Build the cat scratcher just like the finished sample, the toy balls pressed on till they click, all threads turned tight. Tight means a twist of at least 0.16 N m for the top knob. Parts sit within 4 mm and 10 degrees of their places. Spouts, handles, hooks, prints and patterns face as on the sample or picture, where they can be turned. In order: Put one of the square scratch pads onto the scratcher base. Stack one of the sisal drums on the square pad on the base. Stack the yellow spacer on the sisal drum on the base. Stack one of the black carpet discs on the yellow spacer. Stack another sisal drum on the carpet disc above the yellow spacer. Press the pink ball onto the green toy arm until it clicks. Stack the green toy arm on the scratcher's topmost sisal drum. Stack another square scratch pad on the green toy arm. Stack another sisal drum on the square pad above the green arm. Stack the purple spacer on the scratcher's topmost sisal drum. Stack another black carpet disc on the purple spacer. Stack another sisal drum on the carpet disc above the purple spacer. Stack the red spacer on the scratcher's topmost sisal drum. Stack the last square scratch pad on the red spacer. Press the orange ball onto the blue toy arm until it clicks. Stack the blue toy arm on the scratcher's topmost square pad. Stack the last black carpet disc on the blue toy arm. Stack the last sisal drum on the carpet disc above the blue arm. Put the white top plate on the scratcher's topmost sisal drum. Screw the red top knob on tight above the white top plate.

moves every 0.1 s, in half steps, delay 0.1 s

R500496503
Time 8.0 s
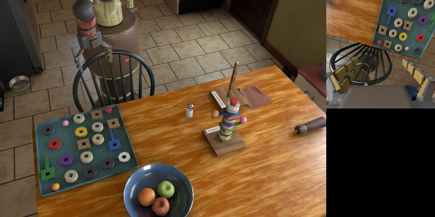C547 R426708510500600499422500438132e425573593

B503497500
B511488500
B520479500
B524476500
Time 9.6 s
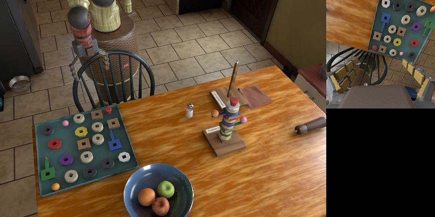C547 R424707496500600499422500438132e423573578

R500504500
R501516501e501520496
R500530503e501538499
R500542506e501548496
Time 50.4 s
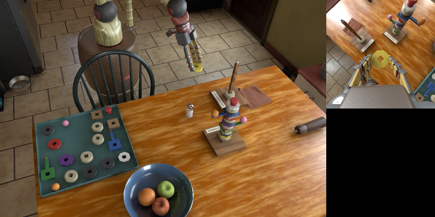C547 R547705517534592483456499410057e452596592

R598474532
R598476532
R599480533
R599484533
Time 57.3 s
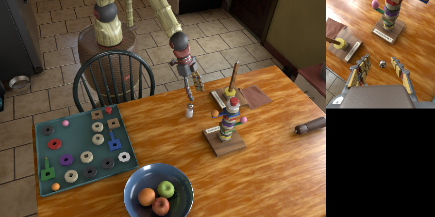C547 R542739497533592478442501418069e464611574

R424494420500514500500
R422496422500514500500
R419496422497514500500
R417500425497514500500
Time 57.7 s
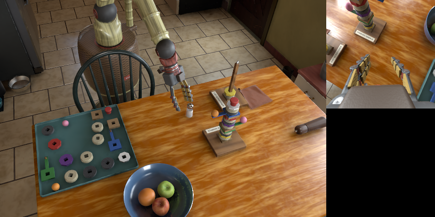C547 R526738479531592475435501424069e458612567

R416502429499514501500
R414502431499514501500
R413504432499514501500
R410508435499516501500
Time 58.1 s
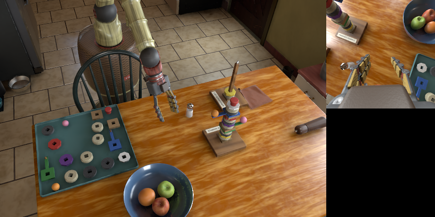C547 R508739463528592471427501432069e451614561

R410508435497516500500
R410510438497514500500
R409514442499514501500
R408514444499514501500
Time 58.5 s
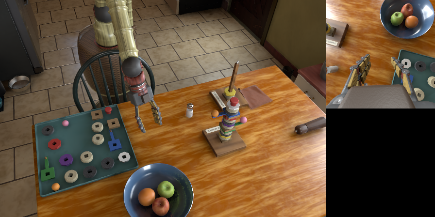C547 R488742449525591468420501440069e445617553

R407516448499514501500
R405518450499516501500
R405520453500516500500
R406520455497514500500
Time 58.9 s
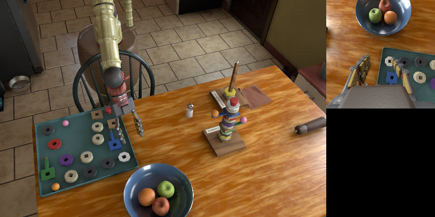C547 R467747436521592466414501449069e437622546

R404522457497514500500
R403524461499514501500
R403524461499514501500
R406528461499512501500
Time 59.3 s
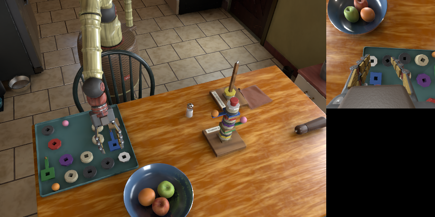C547 R446752427518592464409501458069e428628539

R409532458499508501500
R418534456499506501500
R431534457
R456524468
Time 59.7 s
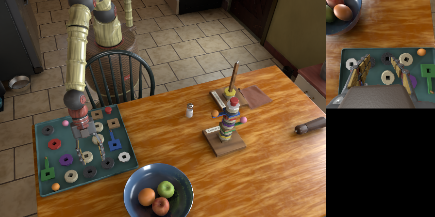C547 R427760417515592463407501463069e419637531

R475512480
R490502493
hold
Re501496490
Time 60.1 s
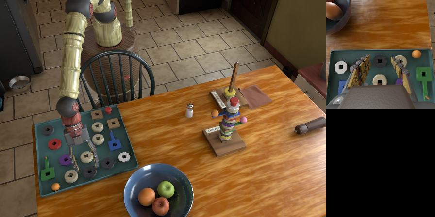C547 R422764412515592463407500463069e416643527

hold
hold
R503506503500504500500
R504518504500506500500
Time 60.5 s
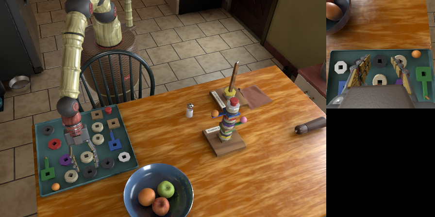C547 R422764412515591462407500464069e416642527

R506532505500504500500
R504536504500502500460
R502532504500502500460
R500524503497500500460
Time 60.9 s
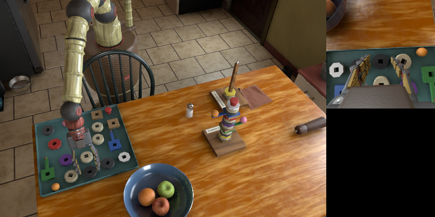C547 R422772413513592462406500467069e417647524

R500510503497500500500
R500498503500500500500
R499496504500500500460
R500498503500500500460
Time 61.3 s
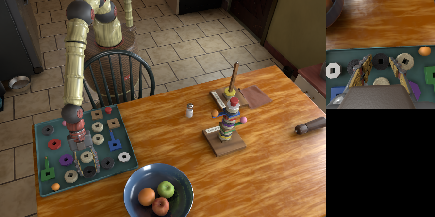C547 R423774413514591462406500467057e417648524

R500498503500500500490
R500498503500500500490
R500498503500500500490
hold
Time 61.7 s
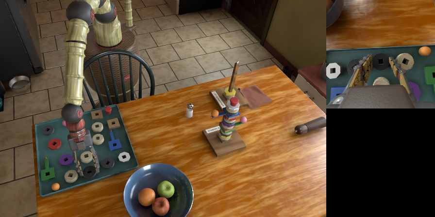C547 R423774413514591462406500467057e417648524

hold
R500486503
R500468503
R503440503
R506418508
R521406516
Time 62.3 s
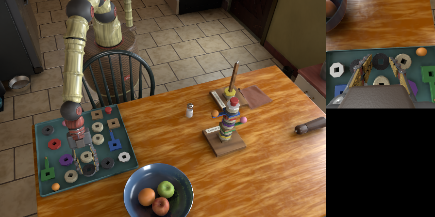C547 R423768413514591462406500467057e417644526

R537406528
R556420540
R571438550
R581456557
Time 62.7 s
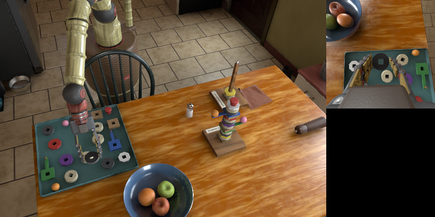C547 R432748419514591461406500467057e423627537

R584462559
R584466559
R584466559
R584466559
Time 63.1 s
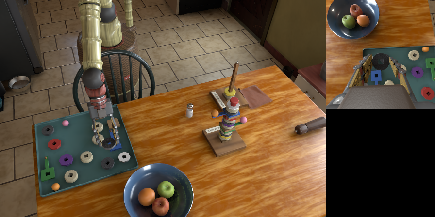C547 R451741432513591461406500467057e432618547

R585466561
R585468561
R584468559
R584466559
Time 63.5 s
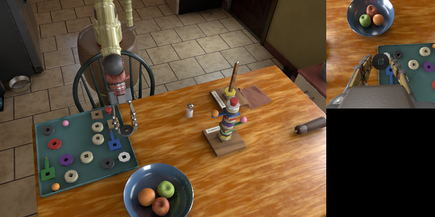C547 R467735443514591461406500467057e437612555

R584466559500500500500
R584466559
R585466561
R585466561
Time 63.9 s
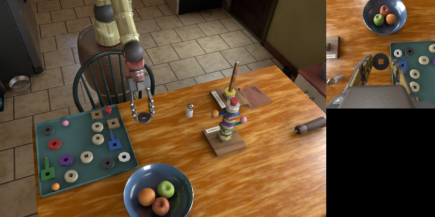C547 R486728456513591461406500467057e444607564

R584466559
R582466558
R584468559
R584468559
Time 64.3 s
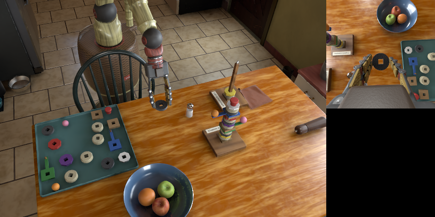C547 R507721470513591461406500467057e451603575

R582466558
R582468558
R582468558
R584466557
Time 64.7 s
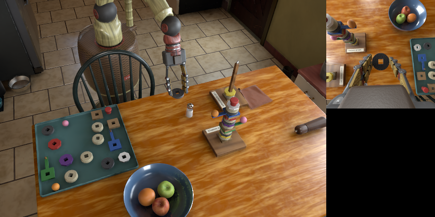C547 R523715481513591461406500467057e455602580

R584466557
R582468558
R582468558
R582466558
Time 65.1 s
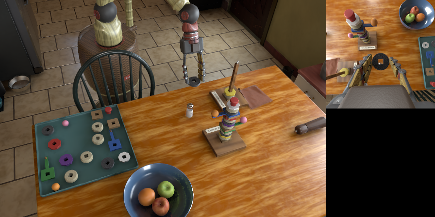C547 R545708496513591461406500467057e463602586

R582468558
R582472558
R582476558
R584480559
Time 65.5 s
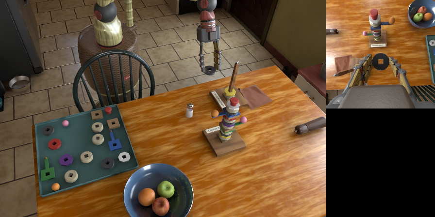C547 R564702509514591461406500467057e471604589

R584482559499500499500
R584484559
R584486559
R578492554
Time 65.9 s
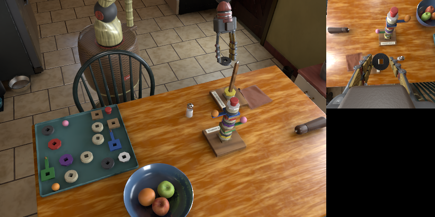C547 R581699520513591461406500467057e479607591

R569496549
R547496534
R527496521
R510494509
